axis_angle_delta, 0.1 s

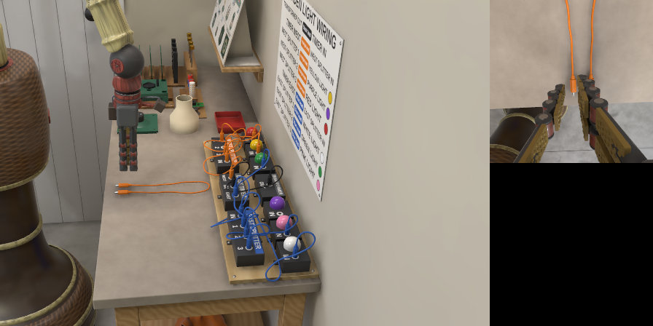R 385 -397 79, -5 1 -100, -20 -98 0, 19. Base. Camera 216 -1669 831, 31 80 -51, 94 -34 5

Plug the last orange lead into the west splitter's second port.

position: 0.0 -0.3 -0.1; rotation: 0.58 0.10 -0.81 0.1
base: 0.0 0.0 0.0
